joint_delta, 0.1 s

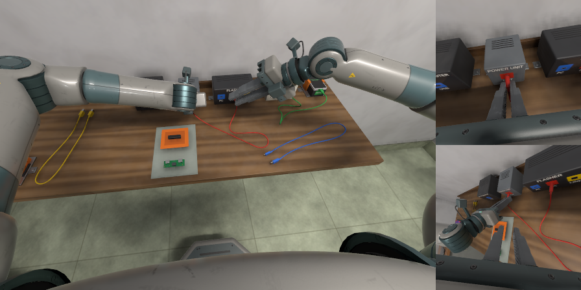R joints 73 57 -71 124 -94 49 72, 573 -111 177, 30 70 -65, 1 -68 -73, 23. L joints 86 22 -107 107 -145 77 100, 710 52 46, 70 1 -72, 2 -100 0, 9. Torso joints 702. Base. Camera 126 -8 566, 57 -6 -82, -10 -100 0

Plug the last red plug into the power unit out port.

R500499500498501500498500 L499499501481499485489491
